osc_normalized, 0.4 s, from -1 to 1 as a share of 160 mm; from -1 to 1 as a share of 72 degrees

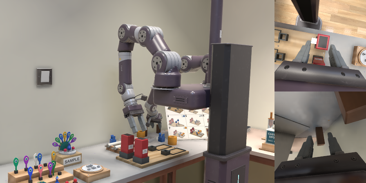R 588 -351 57, 30 -61 -73, 90 43 2, 42. L 240 163 169, -49 0 -87, 0 100 0, 53. Base. Camera -815 1225 509, 71 -70 -10, -70 -71 2

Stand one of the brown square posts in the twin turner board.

[0.026, -0.118, -0.060, 0.000, 0.000, 0.000, 0.10, 0.000, -0.002, 0.000, 0.000, 0.000, 0.000, -0.12, 0.000, 0.000, 0.000]
